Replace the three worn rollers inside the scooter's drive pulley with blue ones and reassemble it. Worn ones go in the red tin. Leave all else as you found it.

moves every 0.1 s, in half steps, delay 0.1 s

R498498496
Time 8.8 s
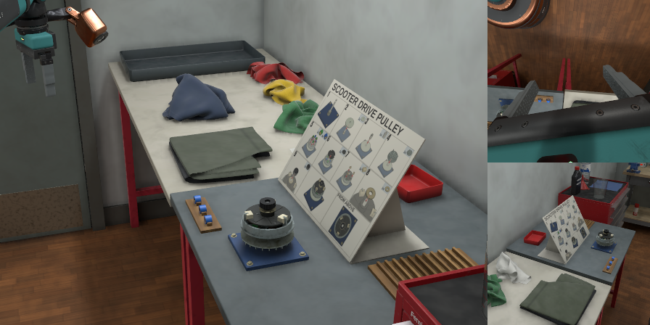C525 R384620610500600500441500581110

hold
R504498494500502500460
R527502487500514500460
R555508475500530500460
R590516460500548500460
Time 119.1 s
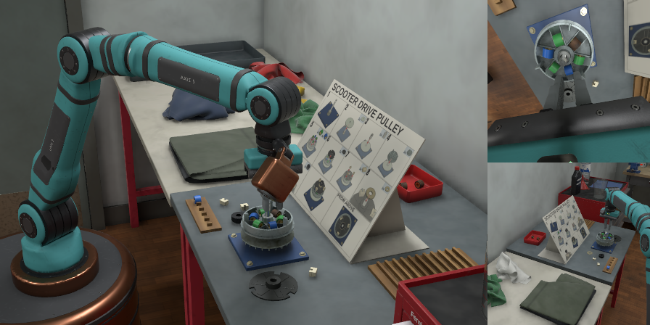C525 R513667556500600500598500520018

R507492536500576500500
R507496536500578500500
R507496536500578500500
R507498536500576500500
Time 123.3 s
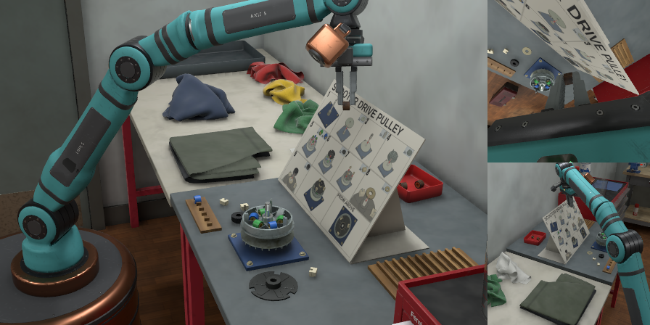C525 R558626602502595470598492482015

R613500594478458500500
R609540589478460500500
R602570583481464501500
R593590576483468501500
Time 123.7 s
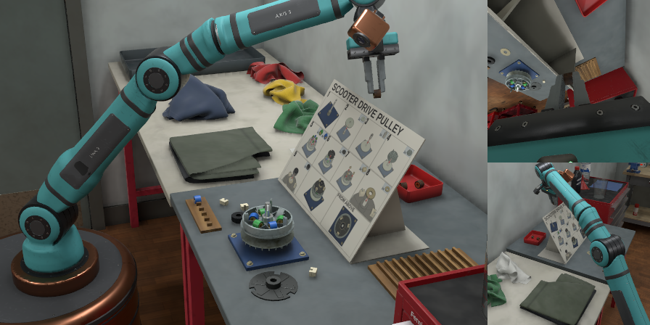C525 R577627618510591459599492507015

R588602570484470502500
R583612563486474502500
R577616559486476502500
R571622555487478501500
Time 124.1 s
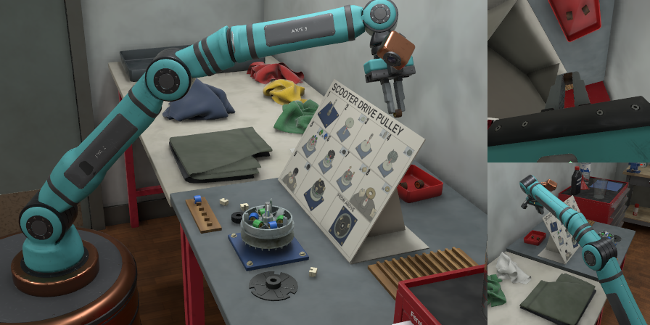C525 R593645630516587453597496525015

R565624551488480503500
R555628544490482502500
R545628535492486501500
R529612523496490500500
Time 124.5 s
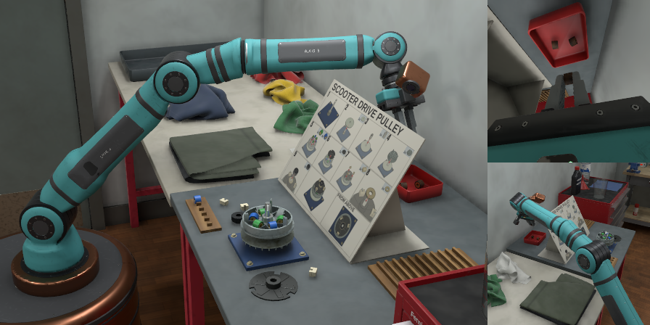C525 R604667638520584449593499536015

R514588514497494499500
R504550505
hold
hold
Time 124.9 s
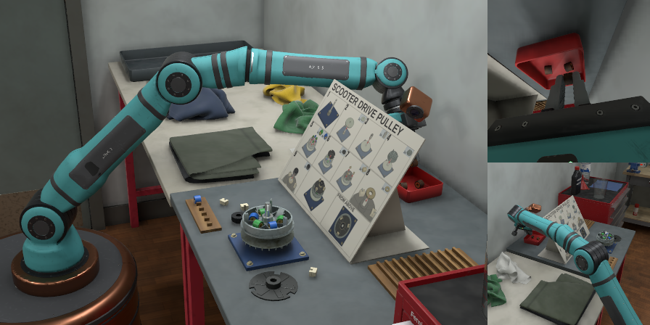C525 R607682641522582448592500539015

R497498499
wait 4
R497496497
hold
hold
hold
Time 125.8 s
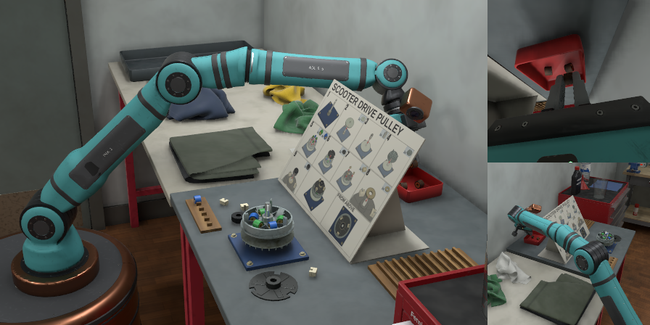C525 R607682640522583448592500539015

R495498504
R490502508
R490514508
R493528505
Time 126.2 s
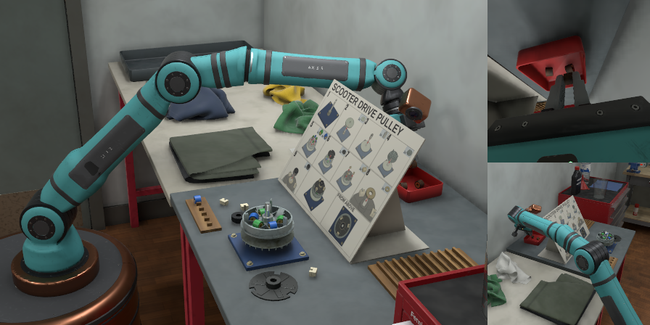C525 R606683641522583448592500539015

R498542501
R500546500
R497538499
R497526499
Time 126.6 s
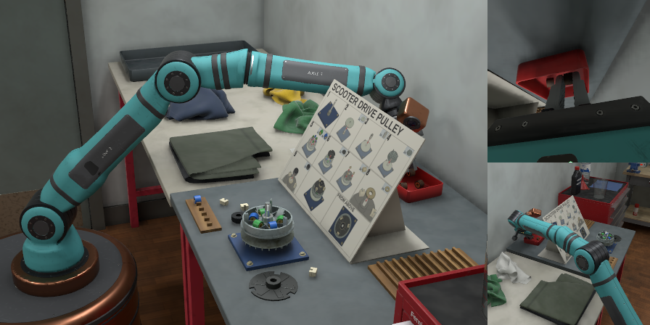C525 R606690642522583448592500539015

R497512499
hold
hold
hold
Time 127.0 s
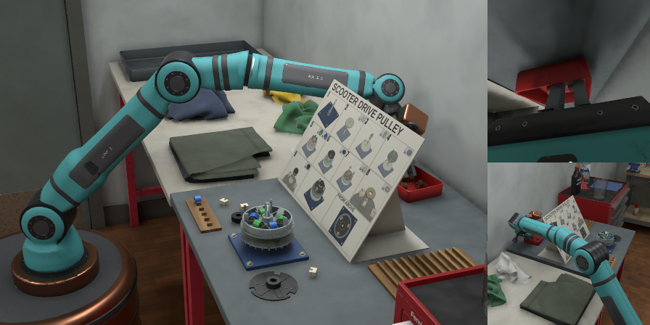C525 R606693642522583448592500539015

R497498499500500500510
R497498499500500500505
hold
hold
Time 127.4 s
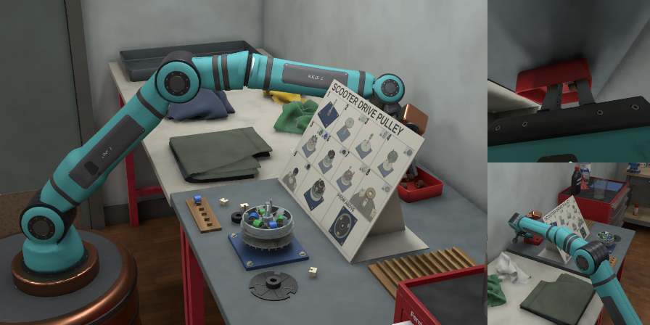C525 R606693642522583448592500539020

hold
hold
R498472501
R498446501
R493418503
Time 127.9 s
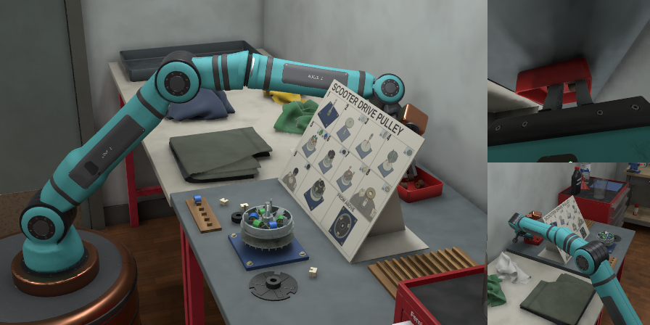C525 R606692642522583448592500539020

R482406508500502500500
R451400523501506502500
R419398540502510504504
R391406556502512506500
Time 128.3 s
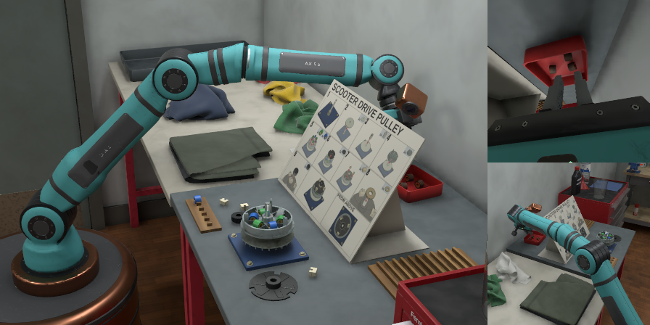C525 R603678643521583448592500538020

R375420565502514506500
R365438565503514507500
R356446560503514507500
R349454548506514508500
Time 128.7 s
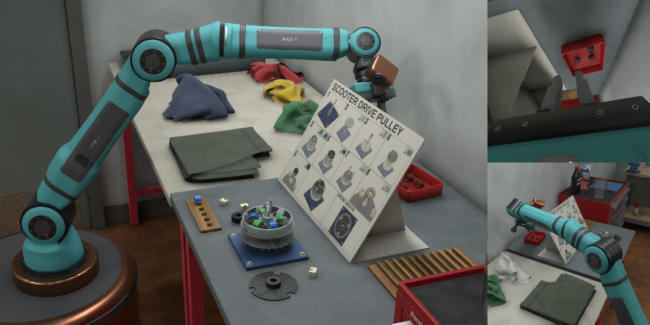C525 R584664653515584447595502531024

R343460535509514507500
R339470515512514508500
R339480498515512509500
R340490480516510508500
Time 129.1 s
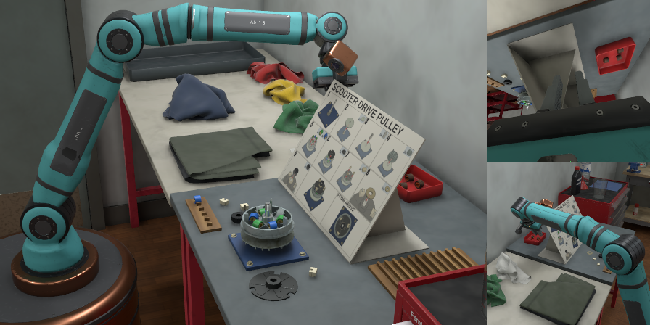C525 R558657660508586450597505523024

R342498464520508507500
R345506450522504506500
R351512439522502506500
R359520427523500503500
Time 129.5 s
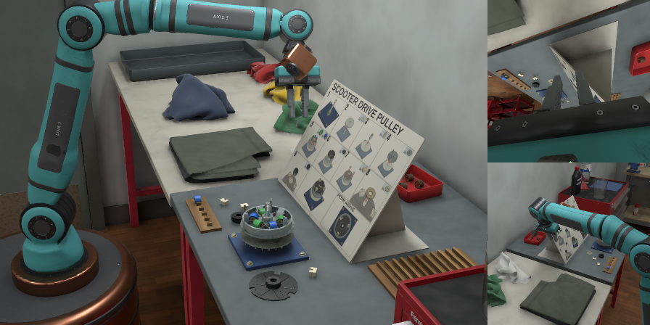C525 R531656655502591459598506519024

R368524418523500503500
R372528412523498503500
R375530409523496503500
R375534409524494501500
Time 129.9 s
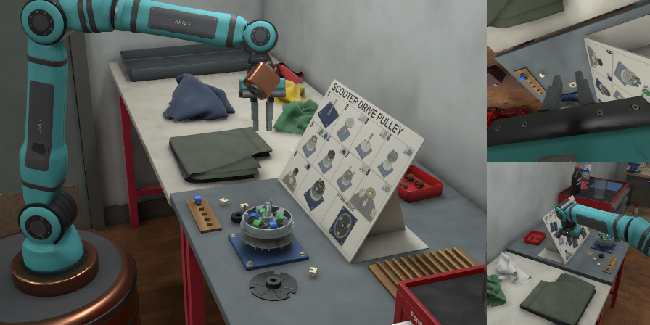C525 R507661642500596472598506521024

R377536408524494501500
R380540409524492501500
R385546412524492501500
R394560418522492502500
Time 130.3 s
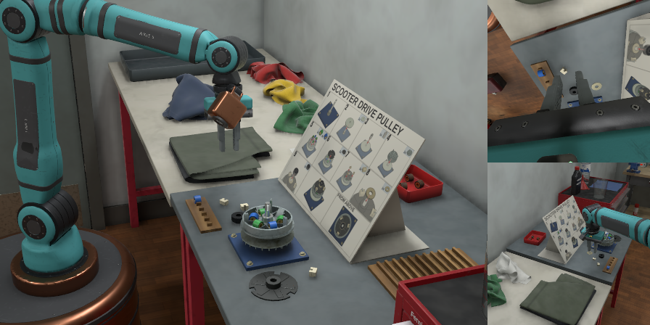C525 R487667626500599487597503525024

R409574432518494501500
R438576455512496502500
R467564477
R486540493
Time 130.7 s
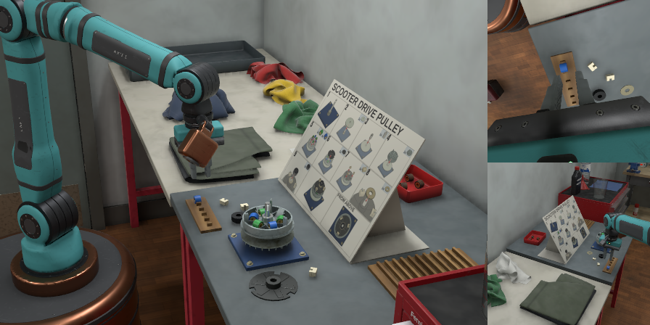C525 R471679613501600500596500529024

hold
hold
hold
hold
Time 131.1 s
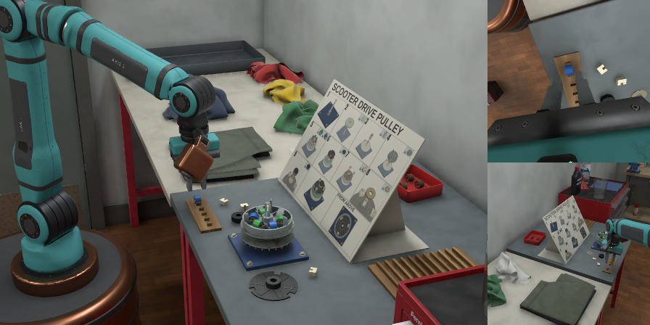C525 R469684612500600500596500529024

hold
hold
R500498504
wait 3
R499516503
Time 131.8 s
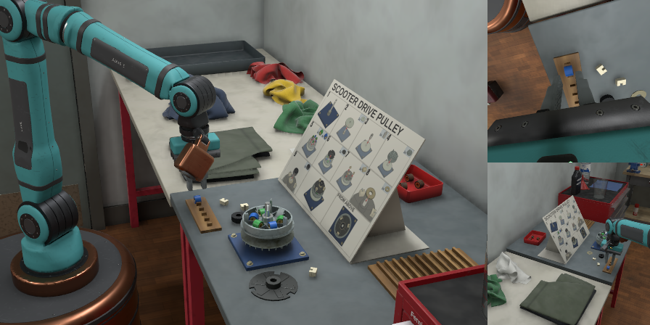C525 R469684612500600500596500529024

R499534503
R499540503
R499532503
R497518503
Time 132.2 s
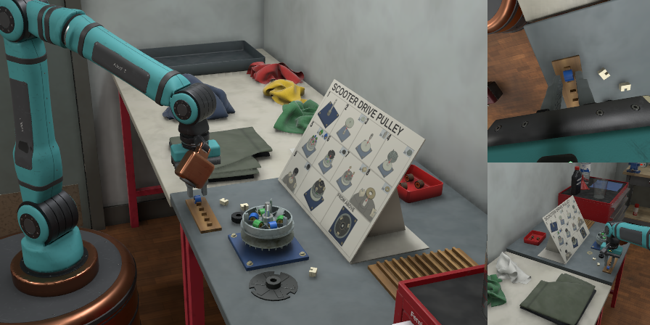C525 R469690613500600500596500529024

hold
hold
hold
R500496500500500500476
hold
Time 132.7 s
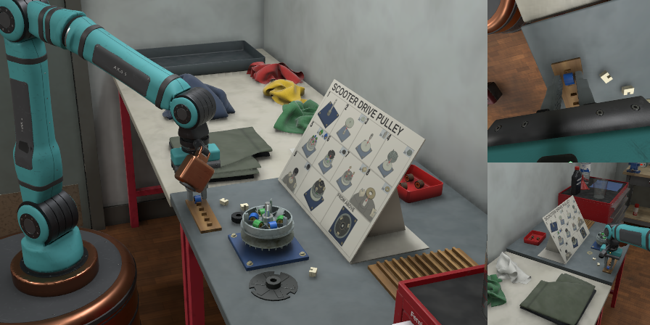C525 R469692613500600500596500529024

hold
hold
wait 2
R499472503
R500444500
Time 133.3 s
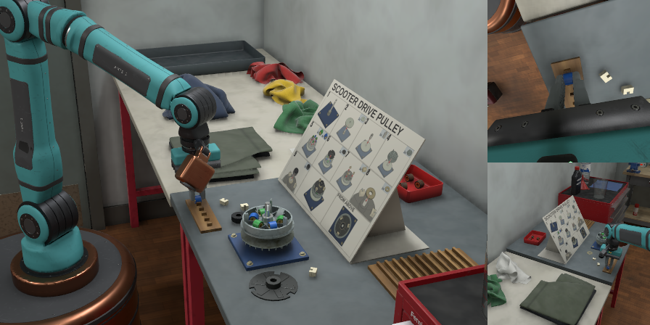C525 R469691613500600500596500529015

R508412492500506500500
R519398479499514503500
R547408452499532507500
R571430427498546510500
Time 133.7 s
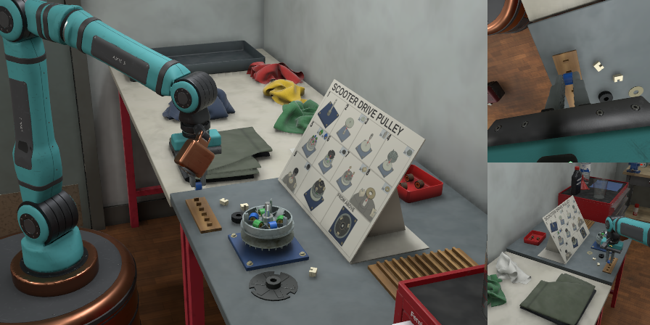C525 R471680611500600500596500526015

R595454406499560513500
R604464396501566513500
R609466392502570514500
R610466391504572514500
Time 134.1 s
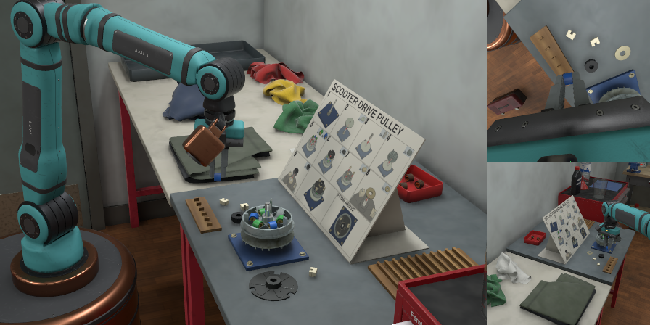C525 R485669597493600501600507495015

R611468393504572514500
R610470395505570511500
R600482406505562511500
R582496422506552508500
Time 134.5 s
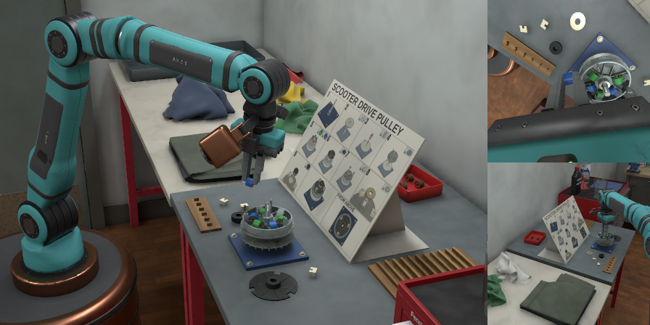C525 R504664579487599507588515455015

R555528449504534505500
R529550475502520504500
R508558494
R500548500500502500500
